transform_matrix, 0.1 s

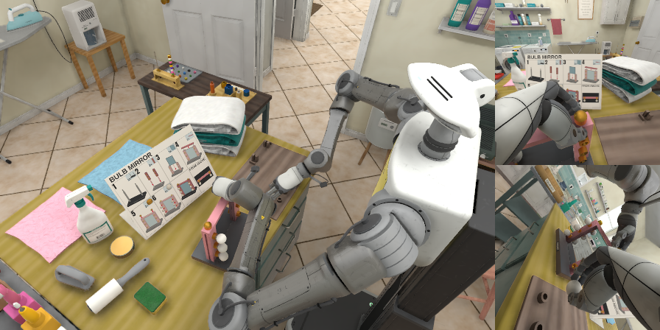R 471 -79 99, 49 8 -87, 33 91 27, 23, tips 15 31 134, 26 69 135, 7 70 135, -11 46 60. L 587 49 211, 7 -54 -84, -99 -13 0, 24, tips 15 -30 134, 25 -70 135, 8 -70 135, -12 -47 60. Base. Camera 157 669 1120, 35 -60 -72, -87 -50 -1
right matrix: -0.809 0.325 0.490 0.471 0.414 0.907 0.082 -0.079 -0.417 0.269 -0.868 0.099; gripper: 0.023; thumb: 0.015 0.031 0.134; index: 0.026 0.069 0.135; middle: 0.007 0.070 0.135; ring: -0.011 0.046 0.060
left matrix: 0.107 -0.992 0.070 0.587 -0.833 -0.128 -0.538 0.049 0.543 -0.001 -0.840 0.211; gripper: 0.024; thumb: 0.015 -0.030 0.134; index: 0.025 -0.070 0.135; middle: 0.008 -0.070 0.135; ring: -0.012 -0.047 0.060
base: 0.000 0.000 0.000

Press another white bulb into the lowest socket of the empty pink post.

right matrix: -0.787 0.207 0.581 0.476 0.297 0.953 0.064 -0.051 -0.540 0.223 -0.811 0.090; gripper: 0.008; thumb: 0.016 0.061 0.123; index: 0.023 0.054 0.129; middle: 0.006 0.054 0.128
left matrix: 0.107 -0.992 0.070 0.587 -0.833 -0.128 -0.539 0.050 0.543 -0.001 -0.840 0.212; gripper: 0.009; thumb: 0.020 -0.073 0.114; index: 0.022 -0.048 0.127; middle: 0.006 -0.048 0.125
